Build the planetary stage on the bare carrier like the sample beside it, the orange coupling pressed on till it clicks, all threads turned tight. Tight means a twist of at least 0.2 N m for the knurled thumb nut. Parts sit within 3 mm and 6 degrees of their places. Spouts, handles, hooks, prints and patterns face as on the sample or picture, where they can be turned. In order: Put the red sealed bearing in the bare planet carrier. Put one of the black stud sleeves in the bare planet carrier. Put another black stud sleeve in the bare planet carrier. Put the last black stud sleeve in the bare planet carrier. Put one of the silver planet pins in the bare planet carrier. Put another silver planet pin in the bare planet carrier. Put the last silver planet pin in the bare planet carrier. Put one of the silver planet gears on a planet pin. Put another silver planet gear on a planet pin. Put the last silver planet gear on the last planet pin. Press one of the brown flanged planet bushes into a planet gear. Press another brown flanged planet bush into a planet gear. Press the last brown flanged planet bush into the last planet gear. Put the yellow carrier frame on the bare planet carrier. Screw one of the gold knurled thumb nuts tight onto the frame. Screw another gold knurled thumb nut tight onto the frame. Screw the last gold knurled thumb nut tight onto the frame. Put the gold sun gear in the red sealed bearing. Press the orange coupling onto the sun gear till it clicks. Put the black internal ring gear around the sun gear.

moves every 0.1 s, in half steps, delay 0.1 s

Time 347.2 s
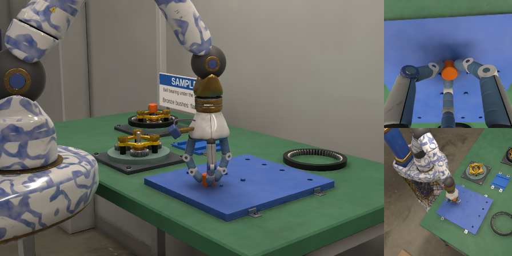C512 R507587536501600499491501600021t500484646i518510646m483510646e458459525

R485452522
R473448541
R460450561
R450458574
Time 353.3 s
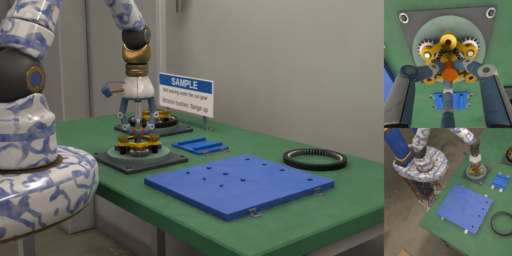C512 R463577601501600501491499600020t500485644i518509645m484510645e435458548

R500498500t500510495i486492493m514491493
R500494500t500499500i500500501m500500501
R500488500i500501500m499500500
R500474500t500499499i501501499m499501499
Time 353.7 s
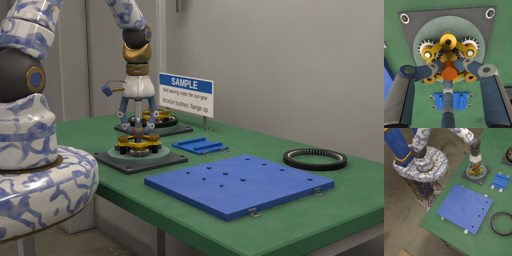C512 R463576601500600500491500600025t500482645i520510647m482511647e435458548

R500464500t500499499i501501499m499501499
R500474500t500496499i503502499m497502499
R500490500t500494501i503502500m496502500
Rt500494502i502502501m497502501
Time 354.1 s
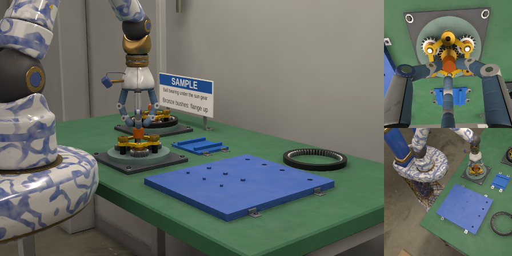C512 R463571601500600500491500600031t500478645i522512645m479512645e433456546

Rt500495502m498501501
hold
R500490500i500501500e498488500
R500474500m499500500e498472500
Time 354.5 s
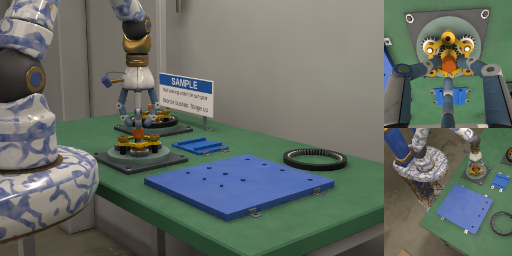C512 R463571601500600500491500600036t500474646i523513646m477513646e433456546

R500458500e498458498
R500452500e498454498
R500456500e500454498
R500468500e502462502
